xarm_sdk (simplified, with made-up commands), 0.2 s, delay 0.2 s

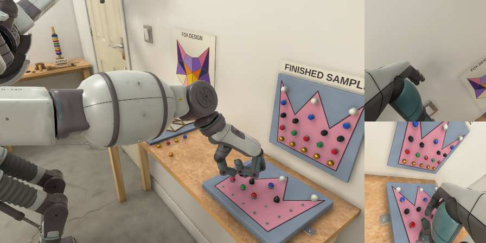R 620 -723 894, 0 -1 -100, 78 -62 0, 2, tips 24 41 133, 27 75 135, 9 53 89. L 560 94 1346, 36 3 -93, -93 1 -36, 119, tips 22 14 152, 30 -130 154, 6 -130 154. Base. Camera 249 -1147 1346, 39 80 -46, 89 -45 -3
right.set_servo_cartesian([620.3, -723.2, 893.7, 179.8, 0.5, 51.7])
right.set_gripper_position(18)
right.move_thumb(24.5, 41.2, 133.2)
right.move_index(26.6, 75.1, 135.1)
right.move_middle(8.9, 53.0, 89.3)
left.set_servo_cartesian([559.6, 94.3, 1346.0, -159.0, 1.9, -89.6])
left.set_gripper_position(850)
left.move_thumb(21.5, 13.5, 151.9)
left.move_index(29.9, -129.7, 153.6)
left.move_middle(5.8, -130.2, 154.5)
base.move(0.0, 0.0, 0.0)

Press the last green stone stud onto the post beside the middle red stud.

right.set_servo_cartesian([607.6, -626.6, 893.7, 180.3, 0.4, 52.9])
right.set_gripper_position(47)
right.move_thumb(24.6, 38.9, 133.4)
right.move_index(26.2, 76.8, 135.3)
right.move_middle(8.9, 54.8, 93.3)
left.set_servo_cartesian([561.0, 93.7, 1345.1, -159.0, 1.9, -89.6])
base.move(0.1, -0.1, 0.0)
